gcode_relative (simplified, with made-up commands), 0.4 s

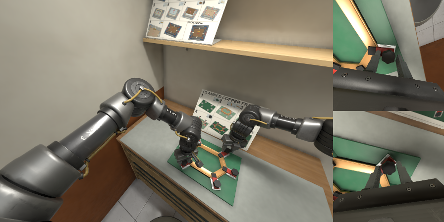R 531 -324 68, 0 0 -100, -3 -100 0, 41. L 431 -60 69, 0 0 -100, -41 91 0, 41. Base. Camera 134 8 690, 76 8 -65, 10 -99 0

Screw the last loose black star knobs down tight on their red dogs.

T1 G91 G1 X0.1 Y0.1 Z-0.3 A0.1 B0.0 C42.8 S40.8
T2 G91 G1 X-0.9 Y-0.5 Z-0.4 A0.1 B0.0 C43.3 S40.8
